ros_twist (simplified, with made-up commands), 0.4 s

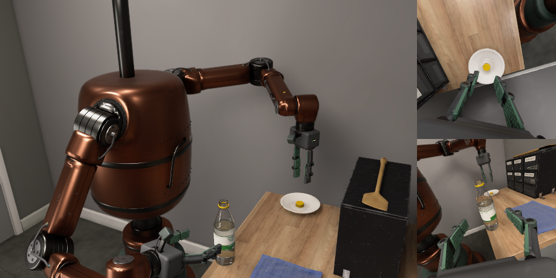R 365 -322 138, 33 91 -26, 94 -34 0, 104. L 593 151 140, 0 0 -100, -74 67 0, 44. Camera 681 -1087 770, -32 87 -37, 94 33 -4

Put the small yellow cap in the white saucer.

finished: true
